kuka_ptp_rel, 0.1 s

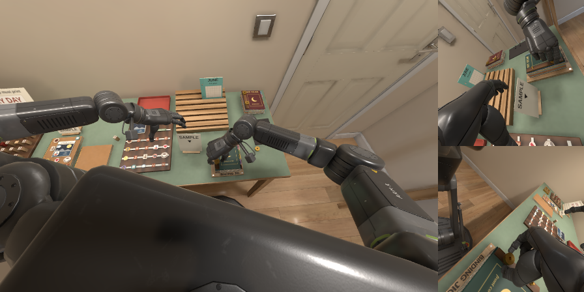R joints 57 13 -88 93 85 -61 -51, 281 96 77, 1 -1 -100, -55 84 -1, 15, tips 15 26 124, 16 68 125, 7 45 64, -10 41 57, -22 41 52. L joints 95 94 -121 128 79 -34 -9, 308 314 163, 0 0 -100, -73 68 0, 96, tips 15 23 117, 21 -117 118, 4 -118 119, -13 -118 115, -28 -115 94. Torso joints 396. Base. Head 17 62. Camera 52 20 669, 45 14 -88, 29 -96 0

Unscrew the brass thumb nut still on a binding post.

R: PTP_REL {A1 -2.07, A2 1.59, A3 0.63, A4 3.76, A5 -9.38, A6 1.55, A7 13.69}
R: GRIP(21.0)
R: SET_index({index_x 0.0, index_y -0.9, index_z -0.1})
R: SET_middle({middle_x -1.0, middle_y -0.3, middle_z 0.8})
